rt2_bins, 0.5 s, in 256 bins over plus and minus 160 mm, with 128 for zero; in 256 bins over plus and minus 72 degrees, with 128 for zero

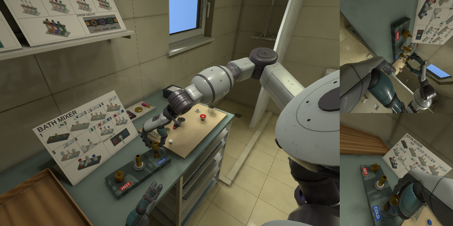R 698 -9 922, -1 0 -100, 83 55 0, 30, tips 21 31 153, 33 80 155, 9 82 154. L 503 178 972, 7 -85 52, -45 44 78, 119, tips 21 14 152, 30 -130 154, 6 -130 154. Base. Camera 236 388 1504, 56 -61 -56, -75 -67 -1

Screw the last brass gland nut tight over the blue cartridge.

0 129 129 118 126 130 128 221 128 128 128 128 128 128 128 128 128 128 128 128 128 128 128 0 128 128 128 128 128 128 128 128 128 128 128 128
